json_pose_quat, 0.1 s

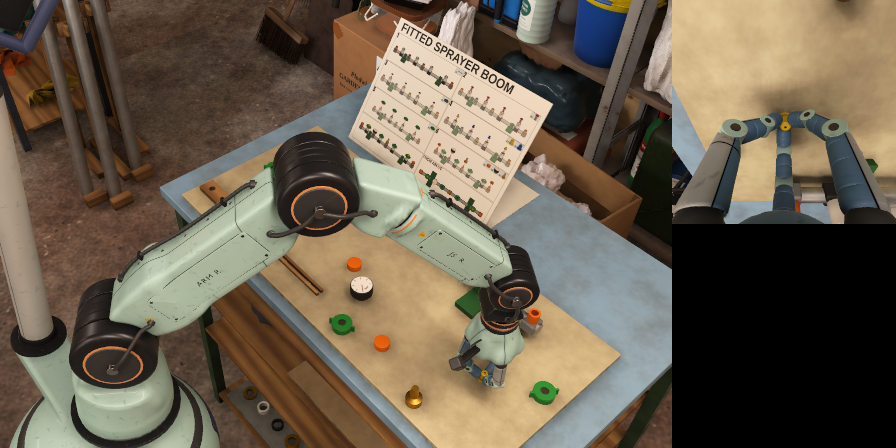R 458 -310 30, 1 0 -100, 50 86 1, 8, tips 0 -10 146, 11 7 146, -10 6 146. Base. Camera -195 -682 1104, 46 54 -71, 76 -65 0
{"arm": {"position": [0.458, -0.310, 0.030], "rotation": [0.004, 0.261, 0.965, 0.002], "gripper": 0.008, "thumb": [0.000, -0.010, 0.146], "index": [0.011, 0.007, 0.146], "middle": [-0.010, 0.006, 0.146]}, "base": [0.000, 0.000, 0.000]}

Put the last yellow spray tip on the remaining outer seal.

{"arm": {"position": [0.458, -0.310, 0.036], "gripper": 0.000, "thumb": [0.000, 0.002, 0.140], "index": [-0.004, -0.002, 0.136], "middle": [0.005, -0.004, 0.136]}}
